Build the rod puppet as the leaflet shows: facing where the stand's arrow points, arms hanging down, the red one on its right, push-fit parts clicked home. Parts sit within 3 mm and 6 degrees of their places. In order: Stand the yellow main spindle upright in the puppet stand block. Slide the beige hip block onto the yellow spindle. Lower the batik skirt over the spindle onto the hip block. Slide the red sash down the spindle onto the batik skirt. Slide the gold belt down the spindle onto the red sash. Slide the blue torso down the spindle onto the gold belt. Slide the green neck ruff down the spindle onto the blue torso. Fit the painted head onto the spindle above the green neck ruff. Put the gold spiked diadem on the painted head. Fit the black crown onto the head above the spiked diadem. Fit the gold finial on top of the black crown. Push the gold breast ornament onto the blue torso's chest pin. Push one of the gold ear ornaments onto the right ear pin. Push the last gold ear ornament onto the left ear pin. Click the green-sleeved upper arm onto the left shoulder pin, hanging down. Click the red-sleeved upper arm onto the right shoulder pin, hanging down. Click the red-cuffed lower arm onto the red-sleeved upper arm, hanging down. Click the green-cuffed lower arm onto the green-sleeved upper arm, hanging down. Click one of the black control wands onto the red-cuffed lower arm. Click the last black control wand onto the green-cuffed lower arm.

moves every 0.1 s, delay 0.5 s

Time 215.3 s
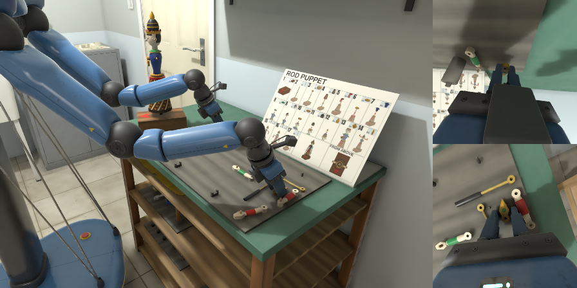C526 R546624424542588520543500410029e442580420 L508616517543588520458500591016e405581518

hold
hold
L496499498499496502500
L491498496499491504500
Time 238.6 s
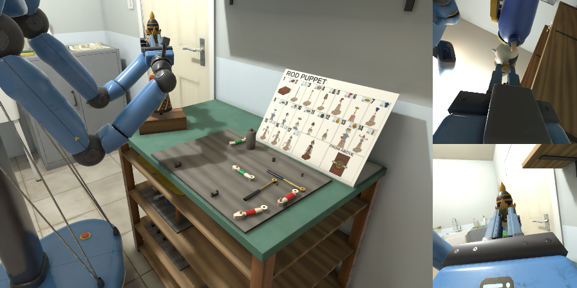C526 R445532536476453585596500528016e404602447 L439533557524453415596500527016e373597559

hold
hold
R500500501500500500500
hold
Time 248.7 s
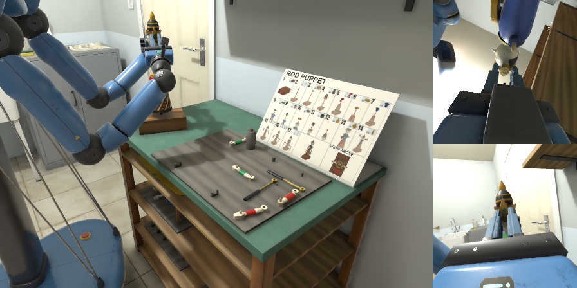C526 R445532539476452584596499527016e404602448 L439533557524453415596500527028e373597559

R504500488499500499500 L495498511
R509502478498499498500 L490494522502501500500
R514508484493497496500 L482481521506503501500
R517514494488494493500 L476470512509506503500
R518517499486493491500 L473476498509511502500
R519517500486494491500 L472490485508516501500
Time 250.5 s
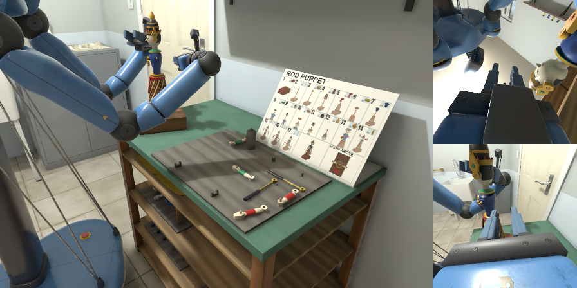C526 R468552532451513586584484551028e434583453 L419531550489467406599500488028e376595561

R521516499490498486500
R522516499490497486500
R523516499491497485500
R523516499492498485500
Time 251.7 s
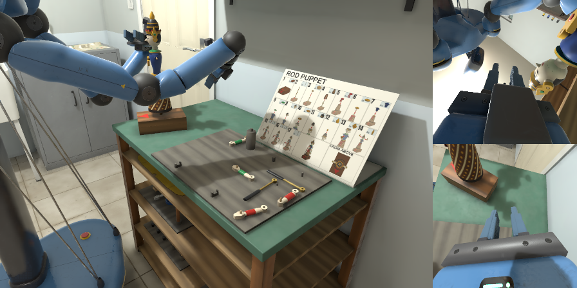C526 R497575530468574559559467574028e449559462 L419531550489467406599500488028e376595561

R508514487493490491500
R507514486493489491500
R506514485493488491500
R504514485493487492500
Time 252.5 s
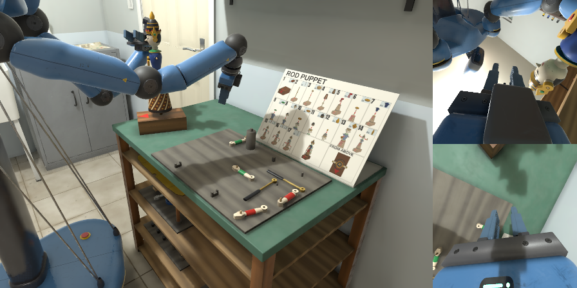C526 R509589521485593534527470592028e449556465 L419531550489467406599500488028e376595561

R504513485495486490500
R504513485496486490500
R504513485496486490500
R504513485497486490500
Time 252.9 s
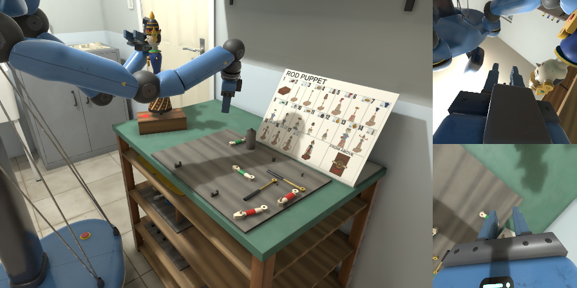C526 R510596514491597523505478597034e447559465 L419531550489467406599500488028e376595561

R504513486498486490500
R504513486498486490500
R504514488498487491500
R504516490499488492500
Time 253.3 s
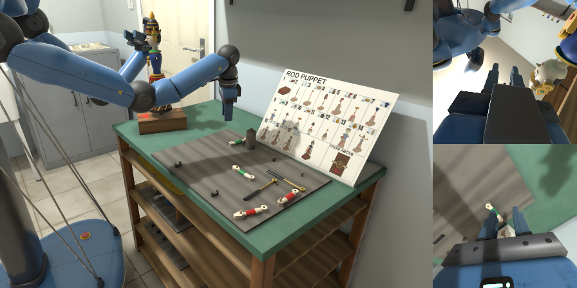C526 R512602507502599514481486597034e444567463 L419531550489467406599500488028e376595561

R503518493500491494500
R503518496500495496500
R502511499
hold
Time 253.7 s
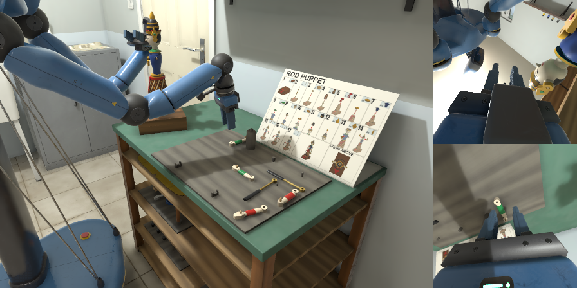C526 R514607501514598512459495591034e438576459 L419531550489467406599500488028e376595561

R499500500
R499500500
hold
hold
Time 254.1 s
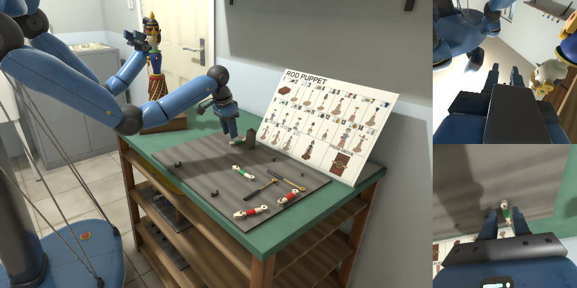C526 R515615498522597514446500584034e434582456 L419531550489467406599500488028e376595561

hold
R501507501
R501514501
R501514501
R501511501
R501510501
R500509500
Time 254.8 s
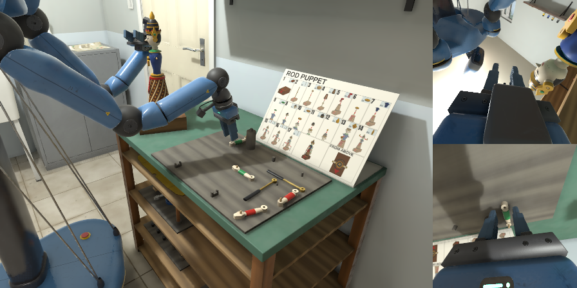C526 R515616498522597514446500584034e434582455 L419531550489467406599500488028e376595561

R500505500
hold
hold
R500499500500500500466
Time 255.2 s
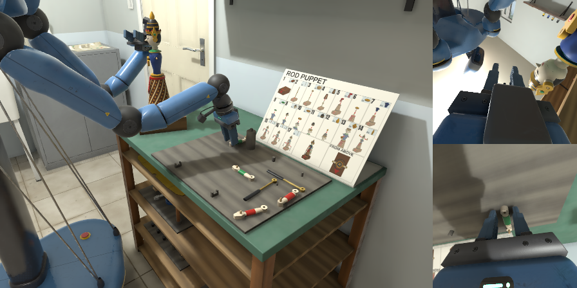C526 R516622498522597514446500584034e433582455 L419531550489467406599500488028e376595561

hold
hold
hold
hold
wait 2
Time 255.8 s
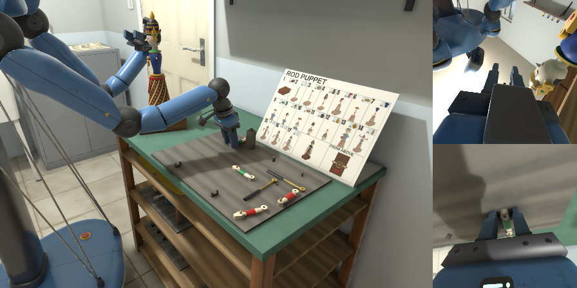C526 R516625498522597514446500584034e433583455 L419531550489467406599500488028e376595561

hold
R500490500 L499507494502497500500
R499480500 L498516488505493499500
R494474500500497502500 L497523483507489499500
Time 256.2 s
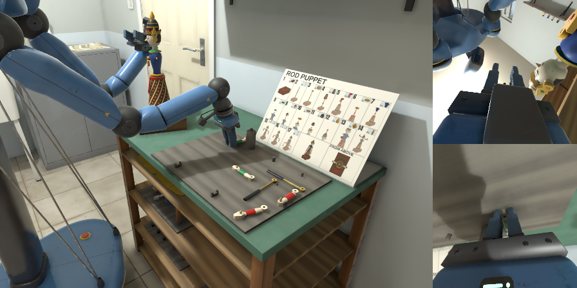C526 R516624498522597514446500584016e433583455 L419531550489467406599500488028e376595561

R488474499499495503500 L496528479508487500500
R487479499498495503500 L496530478508486501500
R488486499497495503500 L497529479508486501500
R493493499498496502500 L497522484506489501500
L498515490504493501500
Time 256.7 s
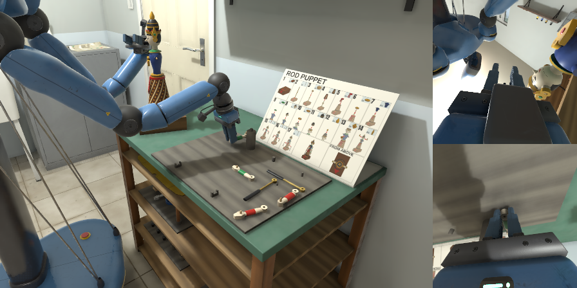C526 R516619498521597514446500584016e434582456 L418535547496472404600500496028e374597559

R500500500 L500508495503496500500
hold
hold
L499500500
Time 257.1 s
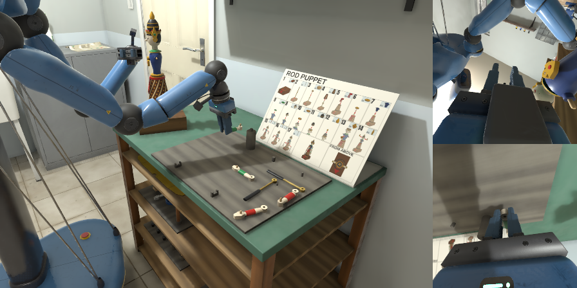C526 R511611498517598513440500580016e434581456 L417547538514482403599500514028e362604550

B499499500
B495495500
B487486500
B478476500
B471469500
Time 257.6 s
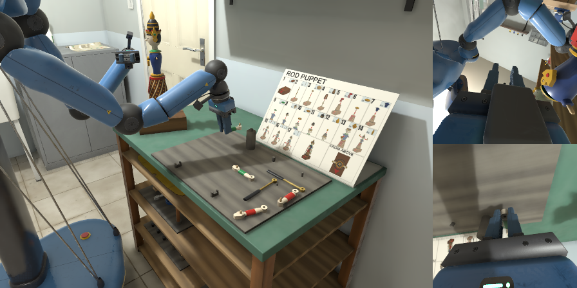C526 R511611498516598512439500579016e434581457 L416551536521487403598500522028e358606547

B468466500
R499498498 B469468500
B474473500
B481480500
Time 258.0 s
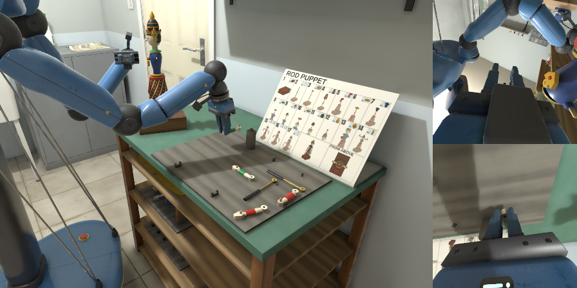C526 R509611496516598512439500579016e433581453 L415552533521486403598500521028e356606543

B490489500
B499494500
B505489500
B508478500
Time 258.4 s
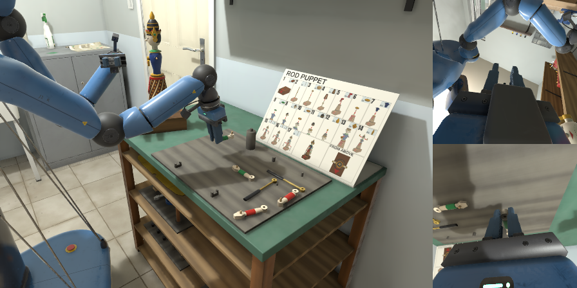C526 R501610476516598513439500579016e425581435 L406551513521487403598499521028e349606525

B510466500
B513456499
B516448499
B518443500
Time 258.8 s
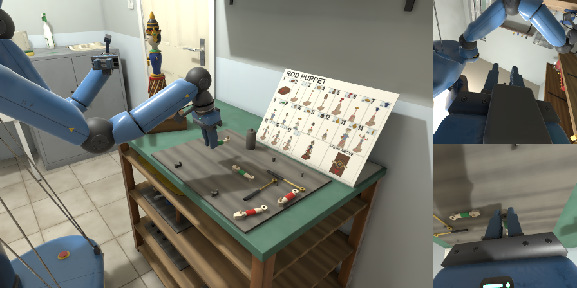C526 R498610469516598513439500579016e422581428 L404551506521487403598499521028e346606518

B519441500
B520441500
B519442500
B517445500
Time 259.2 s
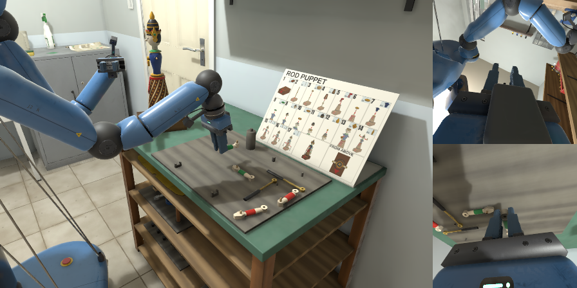C526 R507611458516598512439500579016e431581416 L413551496521486403598500521028e355606506

B515451500
B513459500
B510469500
B507480500
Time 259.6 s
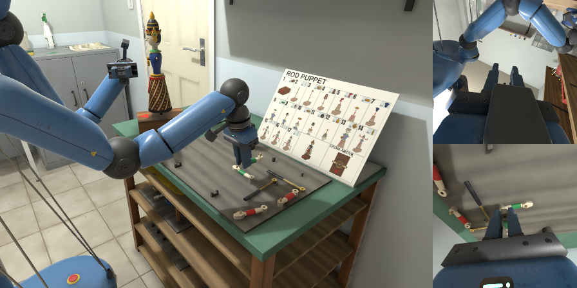C526 R524611436516598512439500579016e448581394 L430551473521487403598500521028e371606485

B504491500
B504498500
B508499500
B515497500
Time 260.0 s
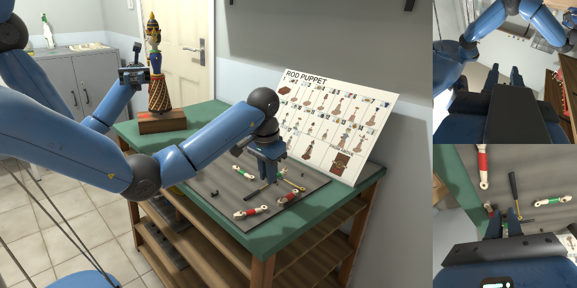C526 R538611417516598513439499579016e462581376 L444551454521487403598500521028e385606466

B521495500
B526495500
B530494500
B531494500
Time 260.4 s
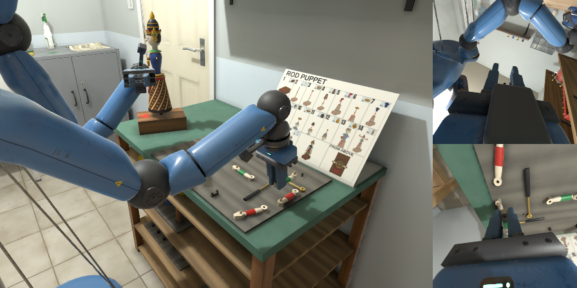C526 R542611413516598513439500579016e466581372 L448551450521487403598500521028e389606462

B531494500
B530495500
B527495501
B522496501
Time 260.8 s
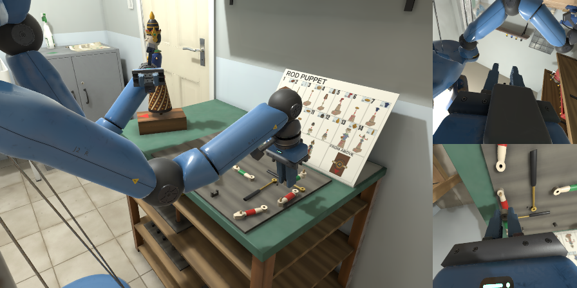C526 R551611414516598512439500579016e474581373 L456551452521487403598500521028e398606463

B517497500
B511498500
hold
hold
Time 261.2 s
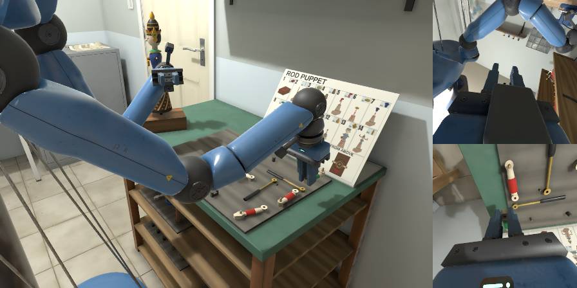C526 R565611416516598512439500579016e488581375 L470551454521487403598500521028e412606465

R500498498 L500500499
R507498493500501500500 L509508496503499501500
R517498487500503500500 L520517493507498502500
R527497479501504499500 L531526489510498502500
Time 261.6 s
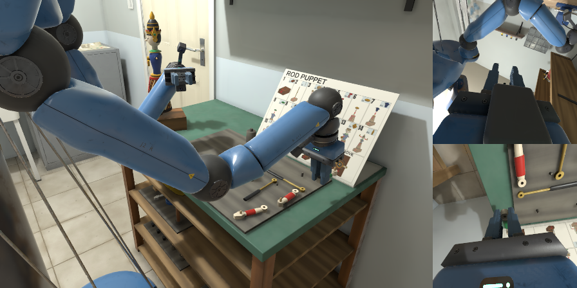C526 R573611418516598512439500579016e496581377 L479551456521487403598500521028e420606466

R533496473501505498500 L539533487512497503500
R535495470501506498500 L541535486513496504500
R536494469501507498500 L541536486514497504500
R535494470501506499500 L541536486515498504500
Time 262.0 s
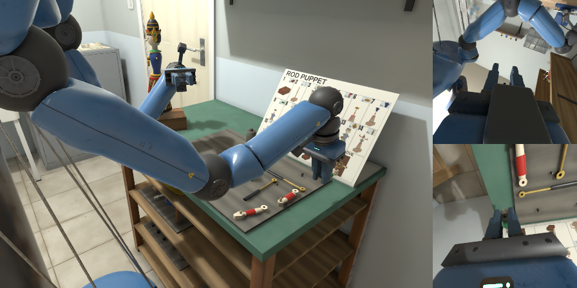C526 R574610417516598512439500579016e497580376 L480553455522488403598500522028e420606466

R532495473500505499500 L541536486515499504500
R525496479500504498500 L540536487515500504500
R517497486500503498500 L540536487515502504500
R508497493 L539536487515505503500
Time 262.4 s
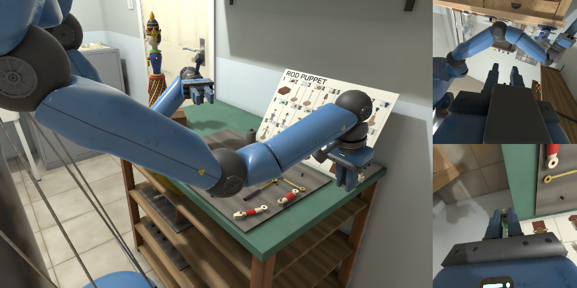C526 R587609406518598512445500584016e505575372 L496566449525506403597500526028e425604466

L536535488515507503500
R500500500 L532531490514510502500
L527526492514512502500
L524524493514513501500
